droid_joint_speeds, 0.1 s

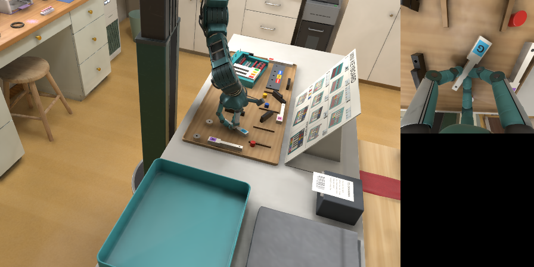R joints 73 -5 85 31 -105 52, 194 -183 804, 0 0 -100, -56 -83 0, 10, tips 0 -18 153, 10 6 150, -10 6 150. Torso joints 827. Base. Camera 198 -1152 1575, -9 75 -65, 98 17 7

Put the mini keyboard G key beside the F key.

[0.00, 0.00, 0.00, 0.00, 0.00, 0.00, 1.00, 0.000, 0.000, 0.000, 0.016, 0.005, 0.009, -0.023, 0.010, 0.014, 0.000, 0.000, 0.000, 0.00]
